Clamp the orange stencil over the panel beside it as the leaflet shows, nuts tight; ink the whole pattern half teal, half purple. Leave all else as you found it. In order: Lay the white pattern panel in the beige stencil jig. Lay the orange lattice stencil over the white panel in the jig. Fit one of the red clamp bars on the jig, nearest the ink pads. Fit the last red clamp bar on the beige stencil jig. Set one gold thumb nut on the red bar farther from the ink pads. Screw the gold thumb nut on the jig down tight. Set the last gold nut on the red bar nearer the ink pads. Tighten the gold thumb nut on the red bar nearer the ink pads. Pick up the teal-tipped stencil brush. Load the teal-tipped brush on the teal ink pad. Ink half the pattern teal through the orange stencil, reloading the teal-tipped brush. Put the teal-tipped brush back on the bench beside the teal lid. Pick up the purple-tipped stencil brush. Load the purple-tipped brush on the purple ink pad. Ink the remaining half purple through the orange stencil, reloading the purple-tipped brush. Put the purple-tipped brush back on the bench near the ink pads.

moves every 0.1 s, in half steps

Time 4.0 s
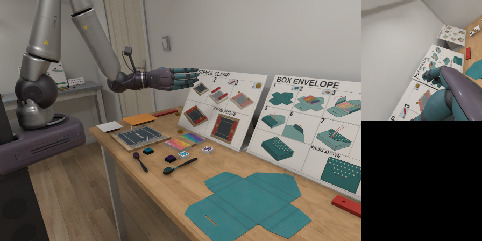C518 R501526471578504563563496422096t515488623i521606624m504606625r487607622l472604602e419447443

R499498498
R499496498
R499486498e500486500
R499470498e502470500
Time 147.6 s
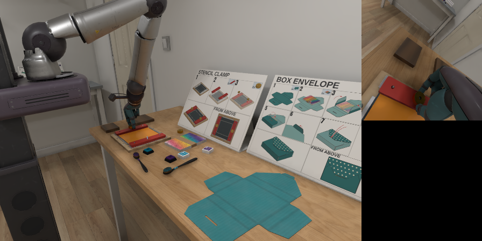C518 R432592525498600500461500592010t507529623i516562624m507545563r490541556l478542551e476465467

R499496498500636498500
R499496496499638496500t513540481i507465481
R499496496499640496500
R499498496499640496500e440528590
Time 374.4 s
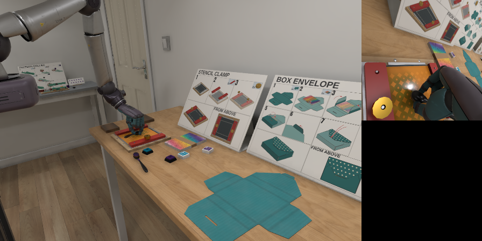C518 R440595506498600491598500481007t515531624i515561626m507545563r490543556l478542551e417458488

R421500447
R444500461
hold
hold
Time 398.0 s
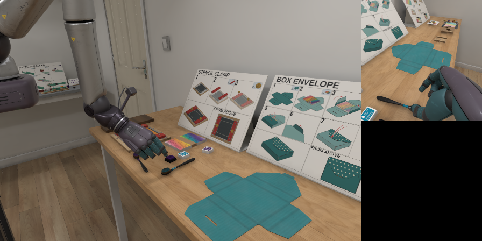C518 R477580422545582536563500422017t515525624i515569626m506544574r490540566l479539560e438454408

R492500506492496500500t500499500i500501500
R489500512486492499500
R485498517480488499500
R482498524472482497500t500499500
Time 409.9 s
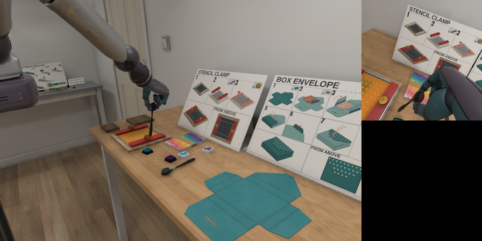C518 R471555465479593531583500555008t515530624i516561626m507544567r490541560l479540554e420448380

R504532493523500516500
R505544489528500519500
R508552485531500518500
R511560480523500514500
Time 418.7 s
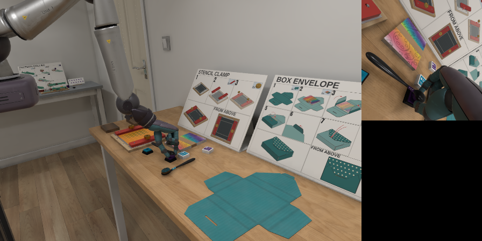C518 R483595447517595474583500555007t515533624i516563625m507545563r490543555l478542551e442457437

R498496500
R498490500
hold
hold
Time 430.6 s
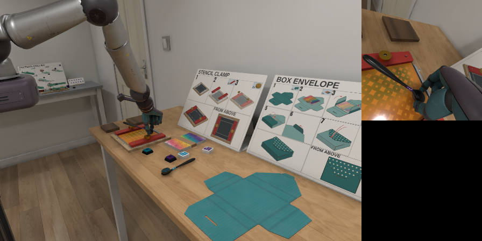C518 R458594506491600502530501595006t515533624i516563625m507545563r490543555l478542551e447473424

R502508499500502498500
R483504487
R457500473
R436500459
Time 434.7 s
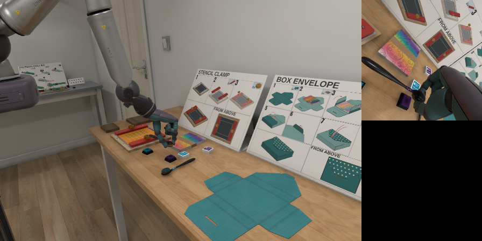C518 R482585449512597481583500555007t515532624i516563625m507545563r490543555l478542551e438448432

R501526496493500494500
R501542494489500493500
R503548495488500491500
R503540497
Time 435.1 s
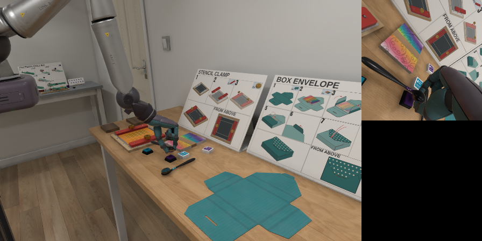C518 R483592448515596476583500555007t515532624i516563625m507545563r490543555l478542551e440454438

R500526498
R499512498
hold
R496496499
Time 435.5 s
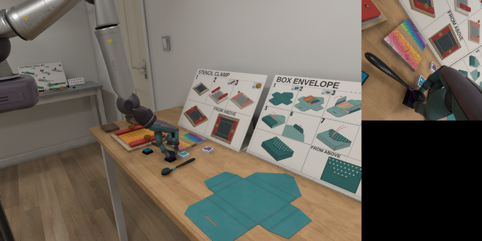C518 R483595447517595475583500555007t515532624i516563625m507545563r490543555l478542551e441457440

R498490500t502512496
R498490500
R498494500
R498502500
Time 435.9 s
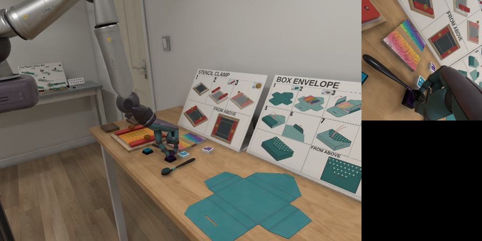C518 R483594447517595475583500555007t515533624i516563625m507545563r490543555l478542551e441456440

R498508500
R498508500
hold
R498502500
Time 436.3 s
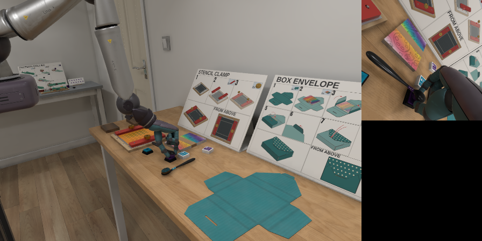C518 R483595447517595475583500555007t515533624i516563625m507545563r490543555l478542551e441457440

hold
hold
hold
hold
R499494498501500502500
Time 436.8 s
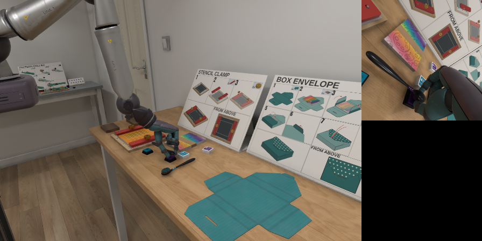C518 R483595447517595475583500555007t515532624i516563625m507545563r490543555l478542551e441458440

R499484498503500503500
R499466498511500507500
R499450498516500510500
R497436505519496513500
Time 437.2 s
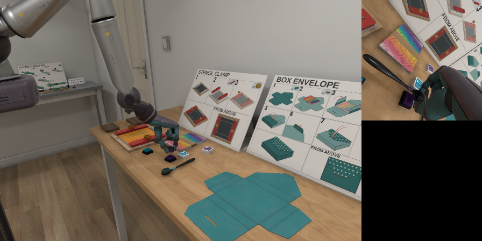C518 R483589447513597481583500556007t515532624i516563625m507545563r490543555l478542551e440453434

R491434518521492516500
R481442543517482513500
R473456567516474512500
R463472592512466511500
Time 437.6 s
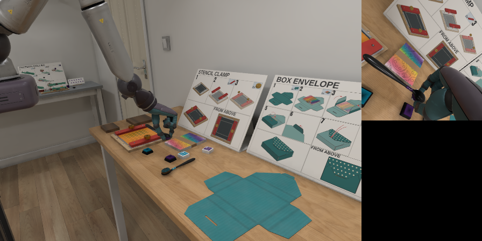C518 R480580456506599492576500565007t515532624i516563625m507545563r490543555l478542551e436445421

R457484605510462511500
R453494612508460508500
R450498615508458508500
R450498617508458508500
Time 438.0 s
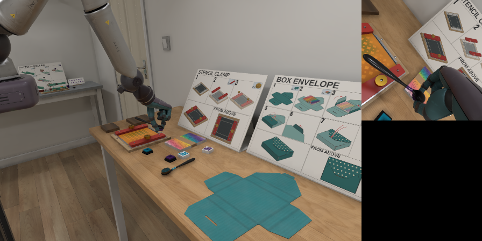C518 R473579473503600497561501579007t515532624i516563625m507545563r490543555l478542551e437447419

R450500615508458510500
R453502614506460510500
R456510611506462510500
R458524603506464510500
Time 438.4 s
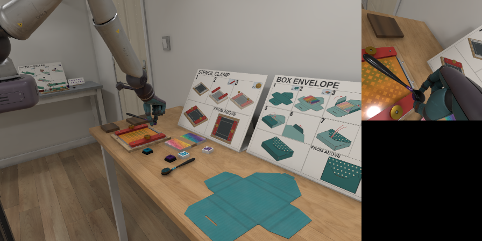C518 R463580496496600500537501593007t515532624i516563625m507545563r490543555l478542551e441455419

R461538591504468509500
R469550573504474507500
R476554556503480505500
R483550535503486503500
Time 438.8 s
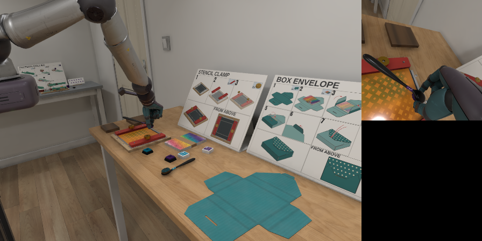C518 R458589509492600501522501598007t515532624i516563625m507545563r490543555l478542551e446471421

R489538520
R494524507
R498512501
hold
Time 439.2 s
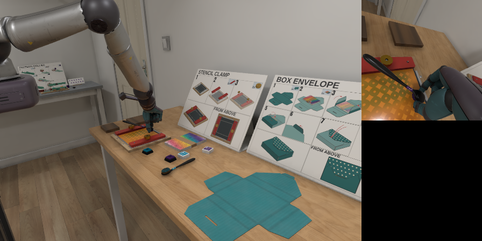C518 R457593510491600502520500598007t515532624i516563625m507545563r490543555l478542551e447478422

hold
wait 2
R497500497
hold
R497500497
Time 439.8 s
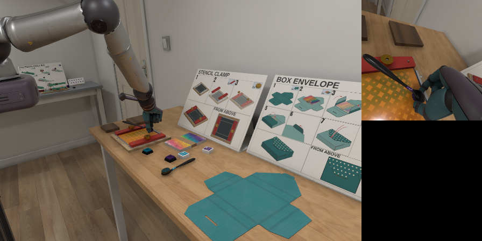C518 R457593510491600502520500598007t515532624i516563625m507545563r490543555l478542551e447478422

hold
R499500498
hold
R498502500
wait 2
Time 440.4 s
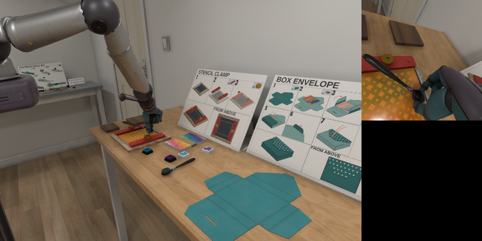C518 R457594510491600502520500598007t515532624i516563625m507545563r490543555l478542551e447478422

R498500500
hold
R499502498
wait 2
R498500500
hold
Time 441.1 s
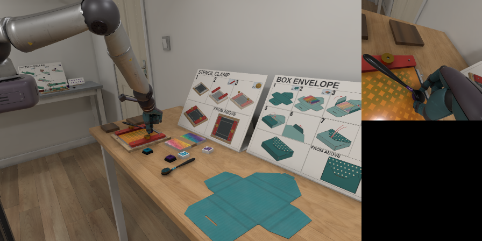C518 R457594510491600502520500598007t515532624i516563625m507545563r490543555l478542551e448479422

R498500500
R500500500
hold
R498500500
R498502500
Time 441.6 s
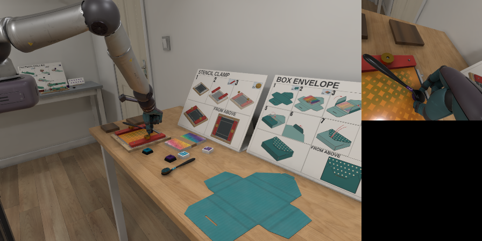C518 R457595510491600502520500598007t515532624i516563625m507545563r490543555l478542551e448479422

hold
hold
hold
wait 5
R491500494
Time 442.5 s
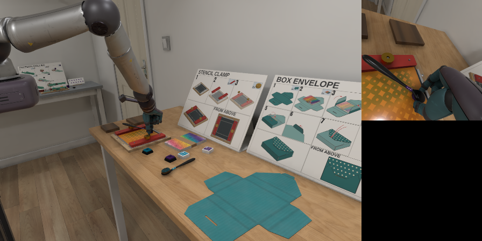C518 R457595510491600502520500598007t515532624i516563625m507545563r490543555l478542551e448479422

R479500484
R458500471
R436500459
R422500449
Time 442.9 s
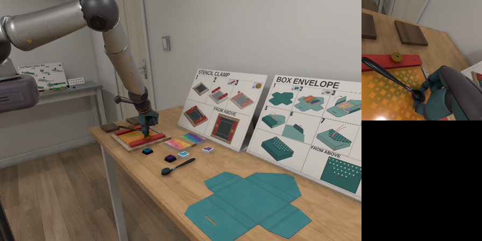C518 R451595506492600502520500598007t515532624i516563625m507545563r490543555l478542551e447475422

R417500446
R415500444498500500500
R421500447
R444494461
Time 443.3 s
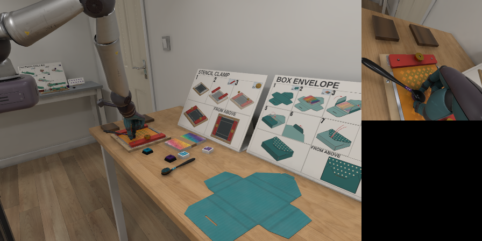C518 R437595497492600502520500598007t515532624i516563625m507545563r490543555l478542551e445467425

R479488478500504500500
R529484501500510500500
R567486519500518502500
R593490532500520502500
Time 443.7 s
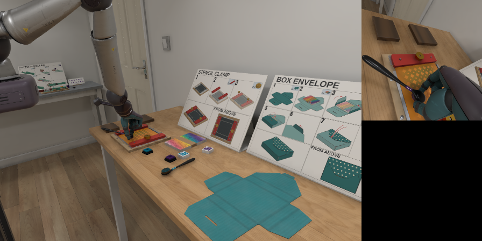C518 R439593495492600502525500597007t515532624i516563625m507545563r490543555l478542551e444464425

R602496536500522500500
R600502536500522500500
R593506534500520500500
R564510522500514500500
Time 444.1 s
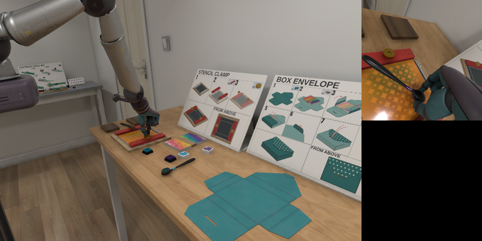C518 R456593502491600503537501593007t515532624i516563625m507545563r490543555l478542551e446468427

R533512508500508498500
R503508497
R483504487500502498500
R459502473
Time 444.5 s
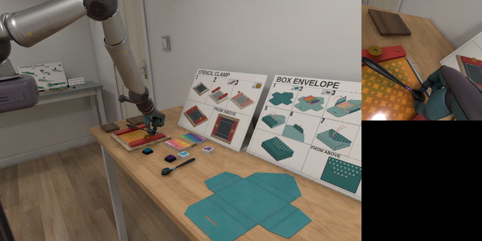C518 R460595503492600503541500591007t515533624i516563625m507545563r490543555l478542551e446469428

R438502460
R424500450
R417500444
R415500444
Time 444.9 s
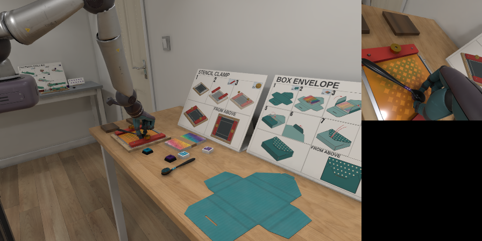C518 R448595495492600503541500591006t515533624i516563625m507545563r490543555l478542551e445464429

R419498447
R444492461
R476486482500502500500
R522486510500504500500
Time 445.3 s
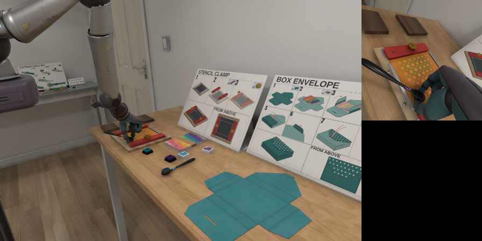C518 R438594488493600503541500591006t515533624i516563625m507545563r490543555l478542551e444461428

R560486534500506500500
R585490548500506500500
R592494552500506500500
R592502552
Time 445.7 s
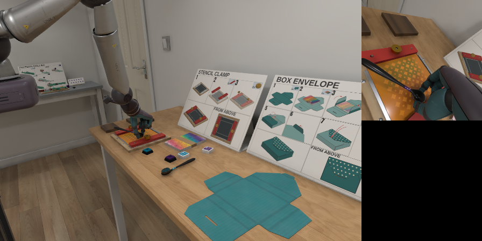C518 R450593495492600503544500590006t515533624i516563625m507545563r490543555l478542551e444462429

R585508548500504500500
R560512532
R529512516
R500508498
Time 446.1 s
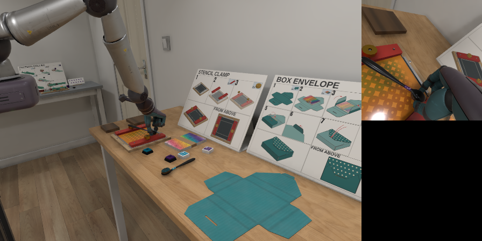C518 R462595501492600503546501589006t516533623i516563625m507545563r490543555l478542551e445467429

R483504487
R460502471
R438500458
R422500447
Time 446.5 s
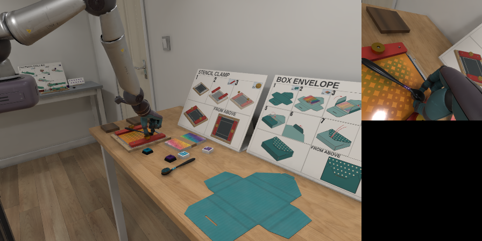C518 R457595498493600504546500589005t517534623i516563625m507545563r490543555l478542551e445465430

R416500442
R415500444
R421498447
R443492465
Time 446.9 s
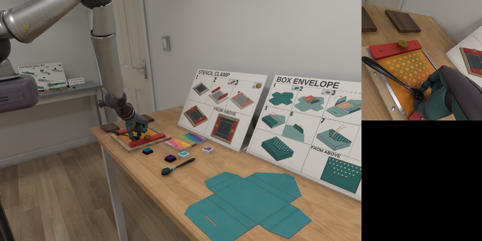C518 R442595488493600504546500589006t517534623i516563625m507545563r490543555l478542551e444462429

R472486489500496500500
R514484526500490500500
R546488555500484502500
R568492575500480502500
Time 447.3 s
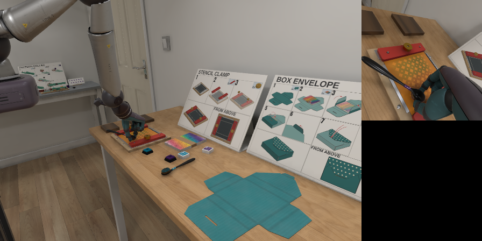C518 R442593490492600503542500591006t516534623i516563625m507545563r490543555l478542551e443460429

R575496579500480500500
R575500579500480500500
R571506571502482500500
R549512550502486500500
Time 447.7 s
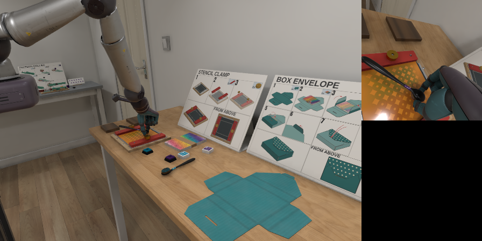C518 R455593504491600502530501595006t516534623i516563625m507545563r490543555l478542551e446470425

R525514525
R499508504500496498500
R482504489
R457500473
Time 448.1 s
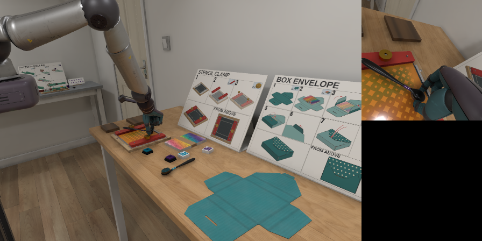C518 R457595507492600502526501596006t516534623i516563625m507545563r490543555l478542551e447475423

R438500460
R422500449
R415500446
R413500443
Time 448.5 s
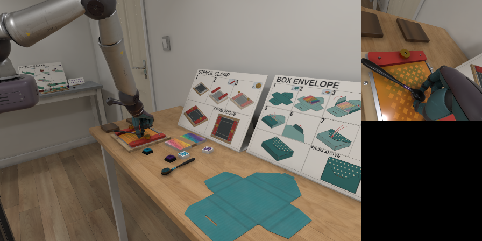C518 R446595499492600502526500596006t516534623i516563625m507545563r490543555l478542551e446468426

R419500447e493474511
R443500463
R470500480
hold
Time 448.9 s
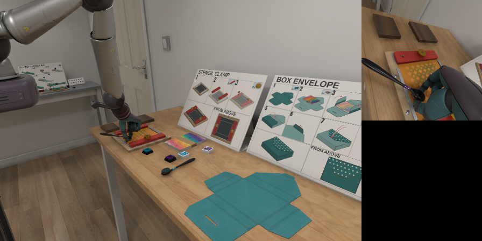C518 R435595492492600502527500596005t516534623i516564625m507545563r490543555l478542551e445464427

hold
hold
R497494497
R497486497
